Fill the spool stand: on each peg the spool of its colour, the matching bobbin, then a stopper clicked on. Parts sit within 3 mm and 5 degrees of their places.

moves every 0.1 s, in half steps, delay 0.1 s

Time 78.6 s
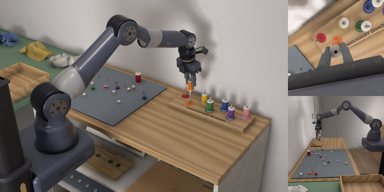C530 R547719654513599511561500421028e477630599

R499516498
R499526498
R499536498
R499544498
R499544498
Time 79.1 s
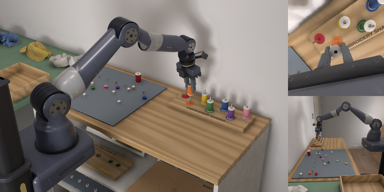C530 R547727654513599511561500421028e479634600

R499542498
R499538498
R499524498
R499516498
hold
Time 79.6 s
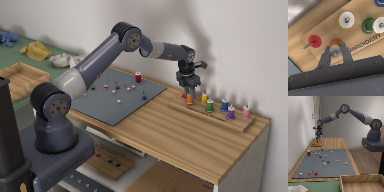C530 R547736654513599511561500421028e480638601

hold
hold
R499500498500500500513
hold
hold
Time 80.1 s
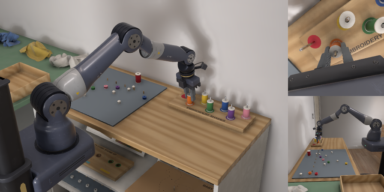C530 R547737654514598511561500421032e480639602

hold
R499494498
R499488498
R499476498
R499458498
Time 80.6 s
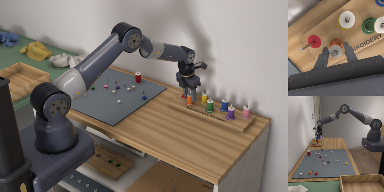C530 R547736654514599511561500421041e480638601

R494442505500498500500
R483432514500496500500
R466438531500492500500
R445456552500488500500
R429474568500484500500
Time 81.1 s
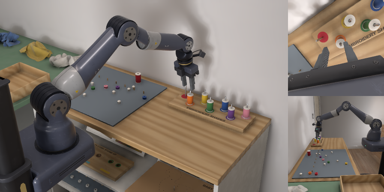C530 R542721659513598511564500423041e473630602

R423486574500482500500
R422494575500482500500
R422500578500482500500
R422504578500482500500
R420508576500480500500
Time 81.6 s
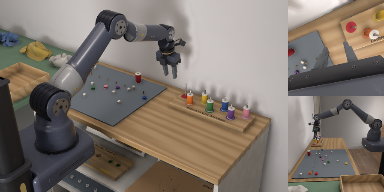C530 R523719677512598513575500434041e465629610

R422512575501480502500
R422514575501482502500
R423518574500482500500
R425522572500482500500
R428524570501484502500
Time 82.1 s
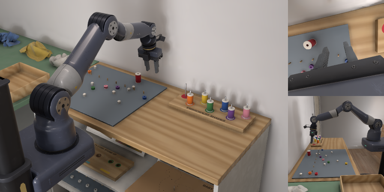C530 R502722698509599514585500448041e456635621

R436526560503486500500
R448526550502488499500
R465524533500492500500
R480518517501494502500
R492510507
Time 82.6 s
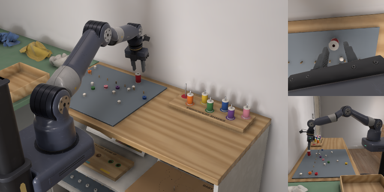C530 R485730713507599515591500459041e449647630

R497504500
hold
R500498497
hold
hold
hold
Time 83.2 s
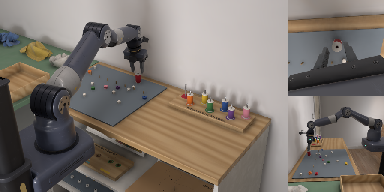C530 R485732714507598516592500460041e449647630

hold
R502498496
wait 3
R502504499
R502512499
R500522497
